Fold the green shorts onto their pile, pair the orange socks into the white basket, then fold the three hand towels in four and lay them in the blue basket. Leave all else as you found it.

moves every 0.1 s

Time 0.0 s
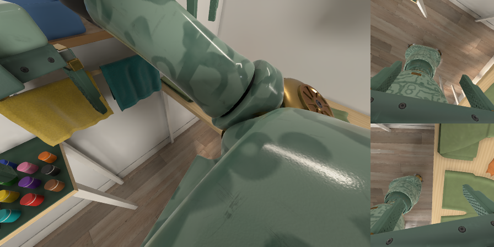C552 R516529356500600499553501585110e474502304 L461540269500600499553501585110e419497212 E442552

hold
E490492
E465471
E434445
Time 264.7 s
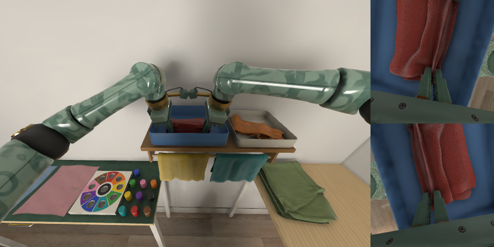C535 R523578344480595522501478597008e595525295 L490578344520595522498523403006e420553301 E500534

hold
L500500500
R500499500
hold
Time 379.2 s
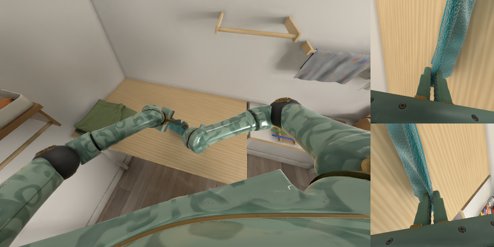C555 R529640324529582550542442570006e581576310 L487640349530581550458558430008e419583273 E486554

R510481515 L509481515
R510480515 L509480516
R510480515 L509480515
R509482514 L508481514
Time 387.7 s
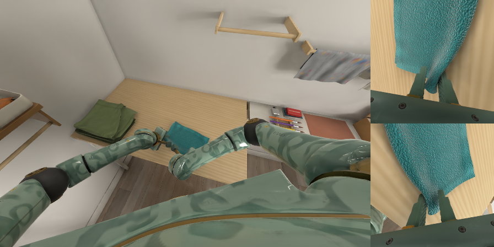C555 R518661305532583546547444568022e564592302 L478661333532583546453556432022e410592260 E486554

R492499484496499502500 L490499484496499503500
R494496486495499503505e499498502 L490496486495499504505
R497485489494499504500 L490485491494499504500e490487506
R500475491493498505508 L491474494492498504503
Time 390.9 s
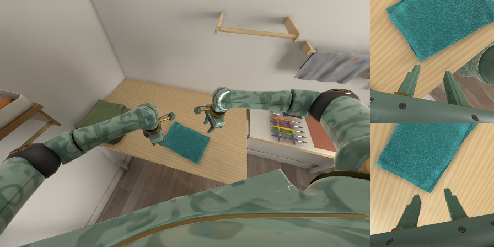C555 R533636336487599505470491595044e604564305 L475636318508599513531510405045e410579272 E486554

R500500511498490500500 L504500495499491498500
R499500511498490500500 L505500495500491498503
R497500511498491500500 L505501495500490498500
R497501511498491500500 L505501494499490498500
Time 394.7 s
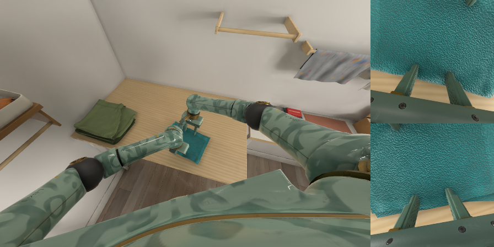C555 R511664345491598482411500546050e564581310 L496663316509598518589500454051e432594268 E486554

R500504500 L500504499500500500509
hold
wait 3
R500502500
hold
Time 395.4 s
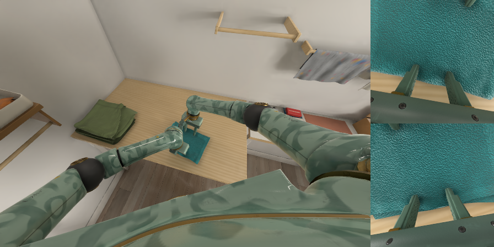C555 R511665345491598482411500546050e563581310 L496664317509598518589500454050e433594268 E486554

hold
R500502500500500500493 L499502499500500500493
hold
hold
hold
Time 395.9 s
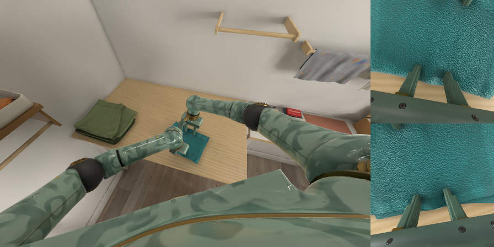C555 R511665346491598482411500546043e563581310 L496664317509598518589500453043e432594268 E486554

R501502499500500500492 L499502500499499500493
hold
hold
R501502500500500500493 L499502500500500501492
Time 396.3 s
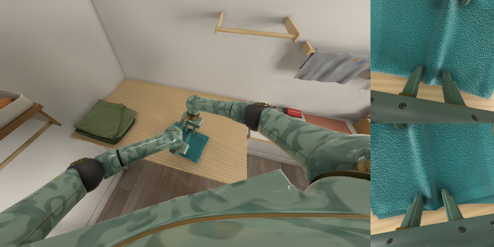C555 R511665345491598482411500546036e563581310 L496664317510598518589500454036e432594268 E486554

hold
hold
R501503500500500500493 L500502499500500500493
hold
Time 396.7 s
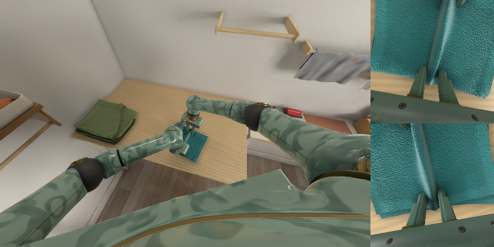C555 R511665346491598482411500546023e563581310 L496664317509598518589500454022e433594268 E486554

hold
R501502500500500500491 L499502500500500500492
hold
R501503500
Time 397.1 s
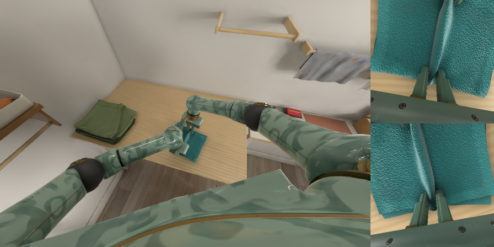C555 R511665346491598482411500546015e563581311 L496664317510598518589500454016e432594268 E486554

R501503500500500500493 L499503499499500500492
hold
R501503500500501499495 L499503500499500501494
R501503500500501499495 L499503499500500501494
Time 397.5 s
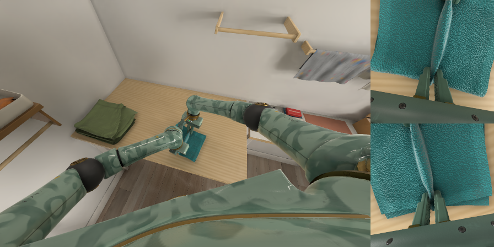C555 R511665346491598482411500546010e563581311 L497664317510598518589500454010e433594269 E486554

R501503500501500500495 L499503499500500500495
R501503500500500500495 L499503499499499500495
R501503500500500500495 L499504499499499501495
hold
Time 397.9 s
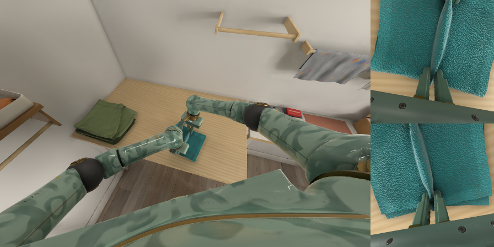C555 R511665346491598482411500546009e564581310 L497664317509598518589500454010e433594268 E486554

hold
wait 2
R501499500 L499500499
R501495500 L499496499
R501489500 L499491500
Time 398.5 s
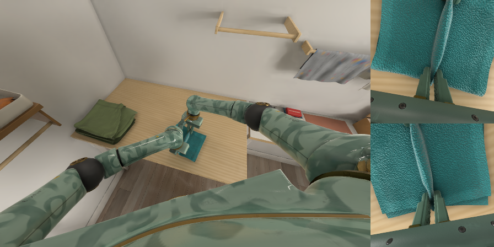C555 R511664345491598482411500546009e565581310 L496663316509598518589500454009e432594268 E486554

R501483500 L500485500500500500500
R501477500 L500480499
R500474500 L500476499
R499471500500501501500e513484507 L499473500500501501500
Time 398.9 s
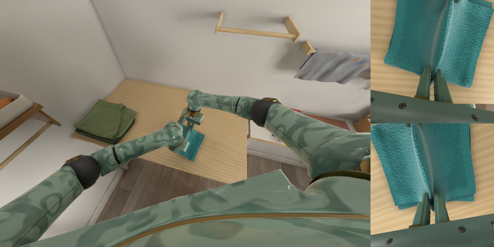C555 R511657345490598483411500546009e569577312 L496656316509598518589500454008e430592270 E486554

R499470499501502502500 L499471500501502502500
R499469499502503503500 L498470500502503503500
R498468498502504504500 L496469499502503504500e494484512
R498468497502504504500 L495469499502504505500
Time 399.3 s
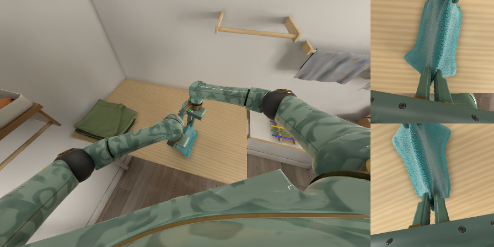C555 R511642345486598486413495550009e577570314 L495642316506598521587505451008e427587274 E486554

R497468497502504505500 L494469499502504505500
R496469497502504505500 L493469499502504504500
R496469497502504505500 L492468500502504504500
R497470497502504504500 L492468500502504505500
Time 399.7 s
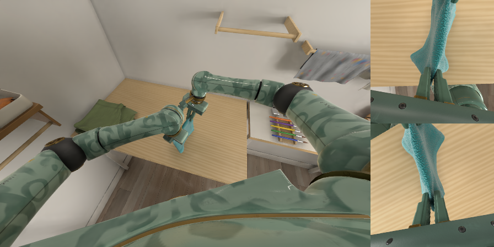C555 R509628344479597490417487554009e583565315 L492628316501597524583512446008e424579278 E486554

R497469497503504504500 L492469501503504505500
R497469497503504504500 L493469501503504505500
R496470498503504504500 L493470501503504504500
R496470499503505504500 L493469503503505503500
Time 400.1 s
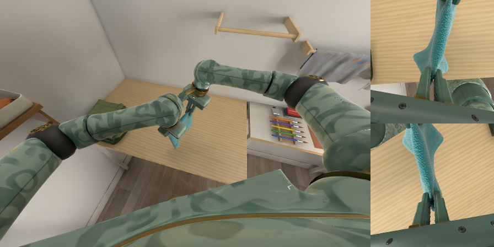C555 R508615343473596496421480558009e588559315 L489615317496596528579520442008e421570282 E486554

R497470499503506503500 L493470503503506503500
R497470499503507503500 L493469503503507503500
R496470499503507503500 L493470503504507503500e493483504
R496470500504507503500 L492470504504506503500e493483503
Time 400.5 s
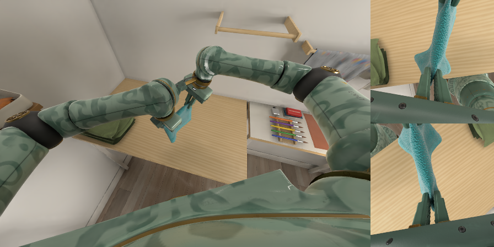C555 R506602343469595504428474564009e591553316 L485602318496594534572526436008e418561284 E486554

R496470500504506502500 L492470505503506503500e493481503
R495470500503506503500 L492470505503507502500
R495470499503507503500 L492470505504507502500
R495470500504507503500 L491470504504506503500
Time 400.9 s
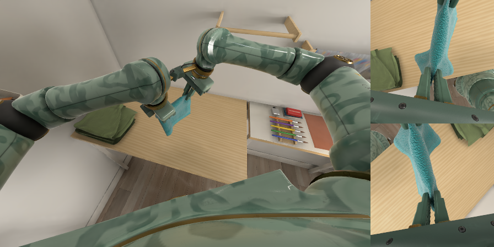C555 R504589343466593512436468569009e591547316 L482589320496592539564532430008e415553285 E486554

R495470500504506502500 L491469504504506503500
R495470500503506502500 L491470505503507503500
R494470500503507503500 L491470506503507503500e494486499
R494471500504507503500 L490470507504506502500e494488498
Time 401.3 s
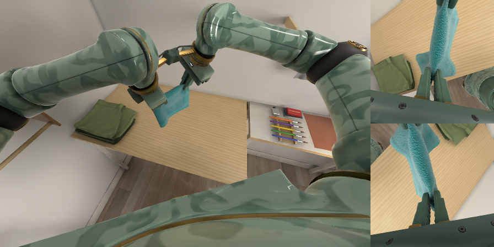C555 R502576343465591520444462573009e590540317 L478576323496590544556538426008e411545285 E486554

R494470501504507503500 L490470506504506502500e493487497
R494470501504506503500 L490471506504506503500e493486497
R494470501504506503500 L490471507504507503500e493487497
R494471501503507503500 L490471507504507503500e494488497
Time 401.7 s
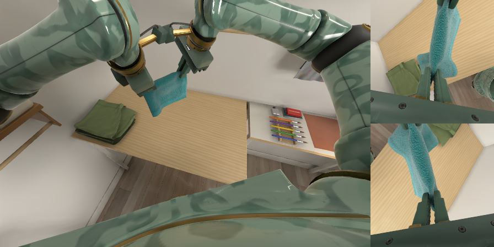C555 R499563344463588529452455576009e588533318 L473563326498587550547545424008e408539284 E486554

R493470501503507503500 L490470507503506503500e496489498
R493470501504507502500 L489470508503506503500e494490497
R494471501504507502500 L489471508504506502500e495492497
R493471501504507503500 L488470509504506502500
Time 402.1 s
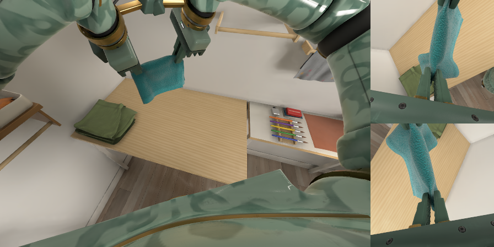C555 R497551344464586537462450578009e585524318 L469550329500584554538550422008e406535283 E486554

R493471501504506503500 L489471509504507503500
R493470501504506503500 L489471509504507503500
R493471502504507503500 L489472509504506503500
R493473502504507503500 L489473509504506502500
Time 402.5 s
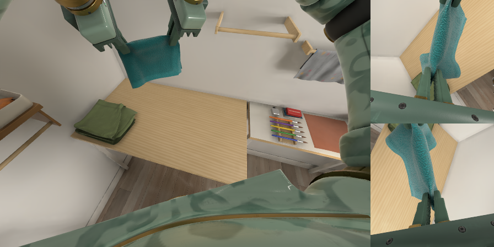C555 R494540345464582544470445578009e581516317 L465540333502582558530555422008e405531281 E486554

R493475502503506502500 L489475508504506502500e500499500
R494479501503505502500 L490479507503505502500
R496482501502504502500 L493484506502503502500
R497486501502503502500 L495487505502503502500
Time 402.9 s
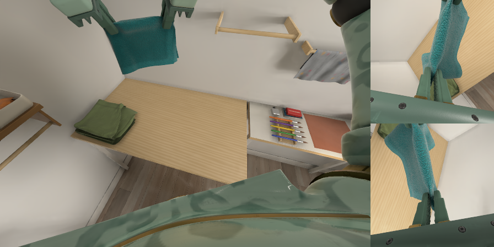C555 R491529346466579551478441578009e577510316 L460529337504579561522559422008e405530281 E486554

R498491501 L497490503
R499495500501501500500 L498495501501501500500
L499498500
hold
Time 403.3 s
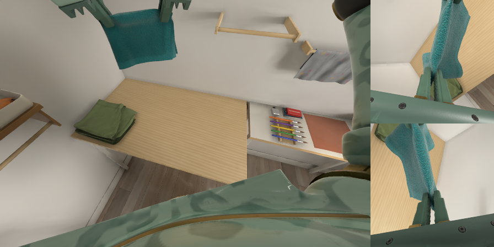C555 R490526346466578552480440577009e576508315 L459526338505578562520560423008e405529281 E486554

hold
hold
hold
hold
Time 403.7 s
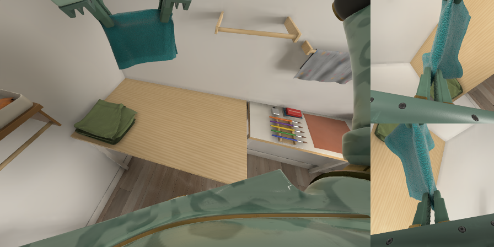C555 R490526346466578552480440577009e576508315 L459526338505578562520560423008e405529281 E486554

hold
B500500501
B501502506
B502505515
B503508524
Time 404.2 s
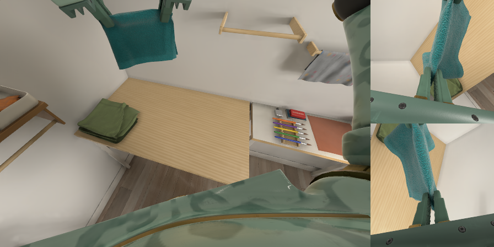C555 R490526347466578552480440577009e577508315 L459526338505578562520560423008e405529282 E486554

R497499499501501500500 B503511534
B504514543
B505517550
R500500499500500500500 B506519557
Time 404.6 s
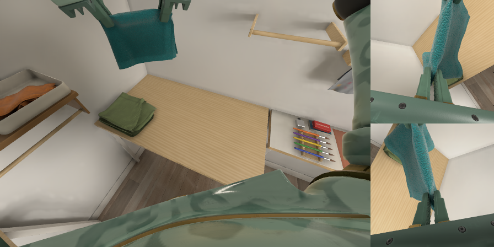C555 R490526346466578553481439577009e579508313 L459526338505578562519560423008e407529284 E486554

B507521564
B507523569
B507524573
B507526577
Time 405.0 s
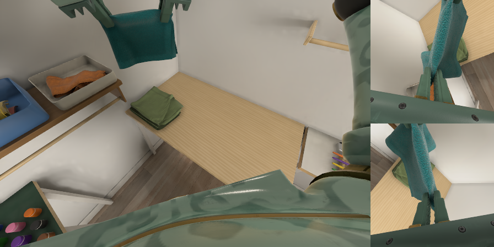C555 R490527347466578553481439577009e580508313 L459526338505578562519560422008e408529284 E486554

B507526579
B508527581
B508527581
B508527581
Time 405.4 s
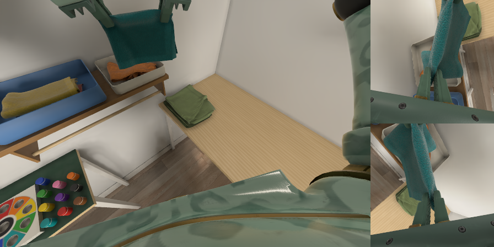C555 R490527346466578553481439577009e576508315 L459526338505578562519560423008e405529281 E486554

B507526577
B507525574
B507523571
B506521565
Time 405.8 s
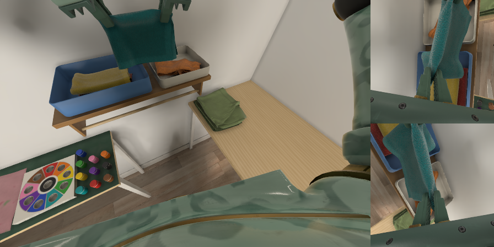C555 R490527347467578553481439577009e580508313 L459526338505578562519560423008e408529284 E486554

B506520560
B505517552
B505515545
B504512536
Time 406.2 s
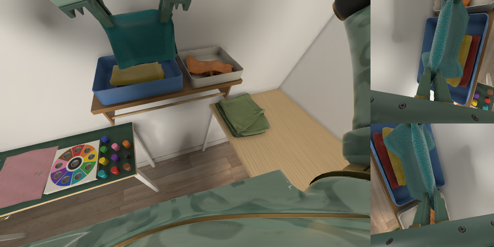C555 R490526347467578553481439577009e578508314 L459526338505578562519560423008e407529283 E486554

B503509527
B502506518
B501503509
hold
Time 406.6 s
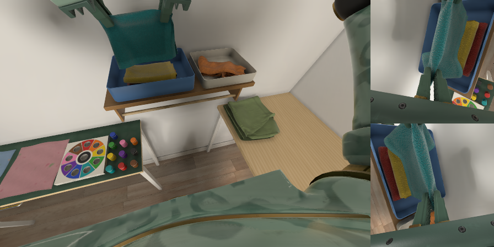C555 R490526347467578553481439577008e576508315 L459526338505578562519560423008e405529281 E486554

hold
hold
hold
hold
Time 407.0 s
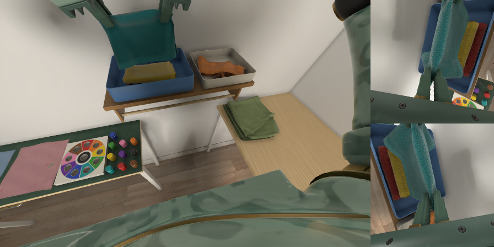C555 R490526347466578553481439577008e576508315 L459526338505578562519560423008e405529281 E486554

hold
E501499
E510486
E528461
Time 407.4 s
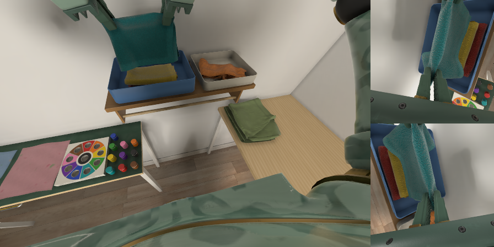C553 R493527346468578554483439578008e578509313 L461527339507578562518560422008e406530283 E487553

E547435
E554425
E545438
hold
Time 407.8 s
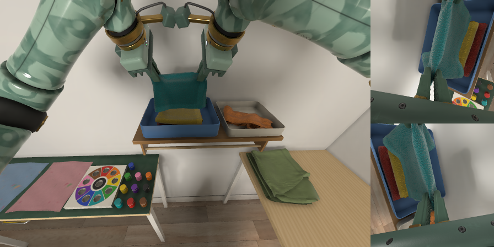C537 R517534344479578559499439580008e593515294 L485534343519578559501560420008e419536299 E499536

hold
hold
hold
hold
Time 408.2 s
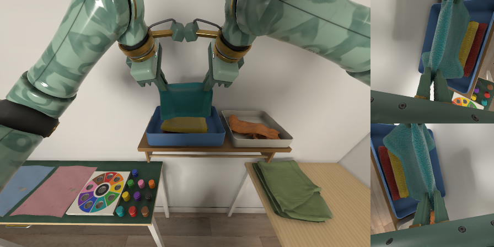C535 R520535343481578560501439580008e595516291 L487534343520578559499560420008e421537301 E500534

hold
hold
hold
hold
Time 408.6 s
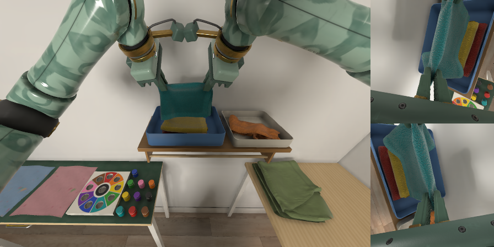C535 R520535343481578560501439580008e595516291 L487534343520578559499560420008e421537301 E500534

R499499503 L499500503
R498499507501500500500 L498500507501500500500
R498500511502500500500 L498500512502500500500
R497500515503499499500 L497500516502499500500
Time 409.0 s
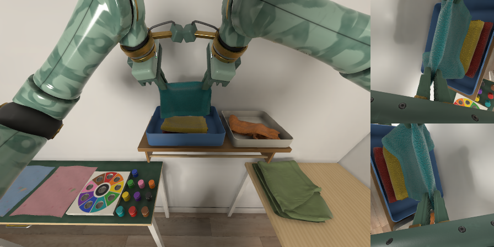C535 R519535347481577561501438579008e594517292 L487535347521577560499562421008e422539301 E500534

R496500519503499499500 L497501519503499500500
R496501522503499500500 L496502522504500500500
R496502524504500500500 L496503524504500500500e513517504
R497502525505500500500 L497503526504499500500
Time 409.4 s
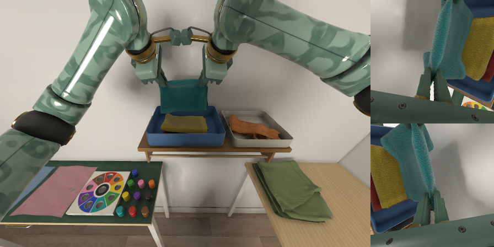C535 R517536357481574564501435576008e590520295 L485535357520574564499565424008e426545303 E500534

R498503524505499500500 L498504525504499500500
R500503524504499500500 L499505524504499500500
R500506522503500500500 L499507522504500500500
R500508520503500500500 L499508521503500500500
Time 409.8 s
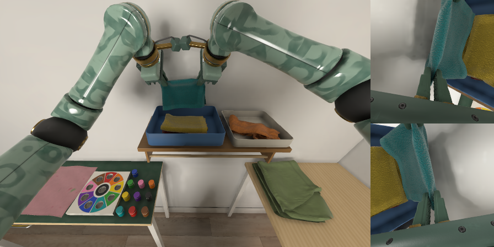C535 R517538367480571567500432573008e587524298 L485538368520571567499569427008e431550304 E500534

R500508518 L500509518
R500508514502500500500 L500508514502499500500
R500506510 L500506510
R500504506 L500504506502500500500
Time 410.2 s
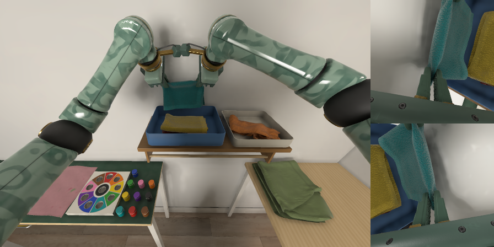C535 R517541373480570568500430572008e585528299 L485541373520570568500570428008e433552304 E500534

R500501503 L500502503e503505500
hold
R500499499501500499500
hold
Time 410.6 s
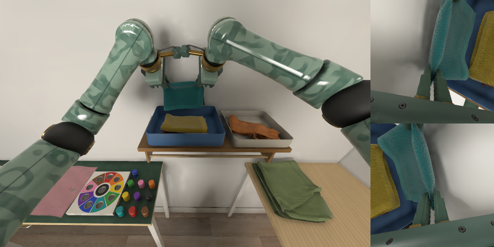C535 R517542374481570569500430571008e584529300 L485542374520570569500570429008e433554304 E500534

R500499499501500500500
hold
L500500499
hold
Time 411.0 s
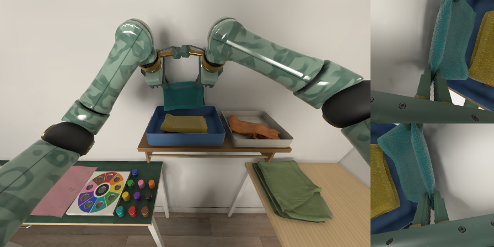C535 R517542374480570569500430571008e584529300 L485542374520570569500570429008e433554304 E500534

hold
hold
hold
hold
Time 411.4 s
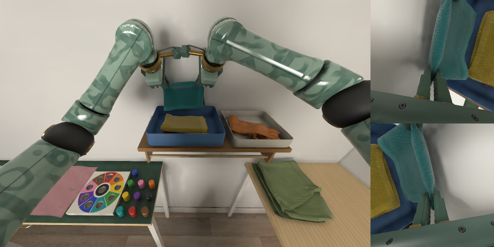C535 R517542374480570569501430571008e584529300 L485542374520570569500570429008e433554304 E500534

hold
hold
hold
hold
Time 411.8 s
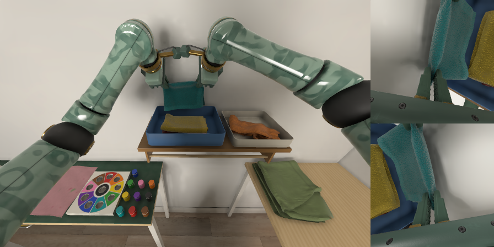C535 R517542374481570569501430571008e584529300 L485542374520570569500570429008e433554304 E500534

hold
hold
R500501499 L500501499
R500504499 L500503499
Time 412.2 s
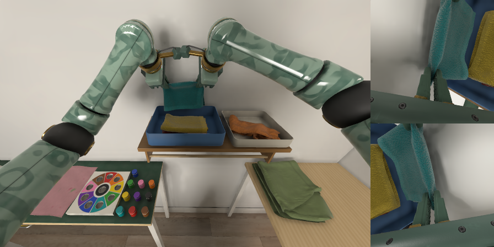C535 R517542374481570569500430571008e584529300 L485543374520570569500570429008e433554304 E500534

R500507498 L500506499
R500508498 L500508498
R500509496 L500509496
R500510494499500500500 L500509494499500500500
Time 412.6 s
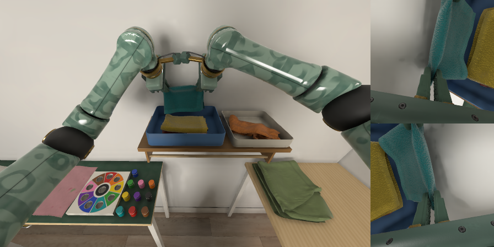C535 R517546373481570569501430571008e586531300 L485546373520570569500570429008e432557303 E500534

R500510491498500500500 L500510490498500500500
R500509487497500500500 L500509487497500500500
R500507485497500500500 L500507485497500500500
R500506484496500500500 L500506484496500500500
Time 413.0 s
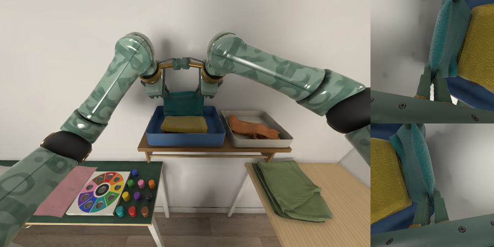C535 R517550368481573566501433574008e588532299 L485550368520573566500567426008e430559302 E500534

R500505483495499500500 L500505484496500500500
R500505483495499499500 L500505484495500500500
R500505485495500499500 L500505485495500500500
R500505485495500500500 L499504485495500500500
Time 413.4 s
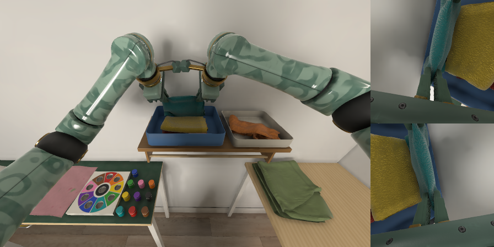C535 R517553361481577561500438579008e590531299 L485553361520577560499562421008e428559302 E500534

R500506486494500500500 L499505486495500500500
R500506486494500500500 L500505487494500500500
R500505487494500500500 L500505488494500500500
R500505488494500500500 L500505488494500500500
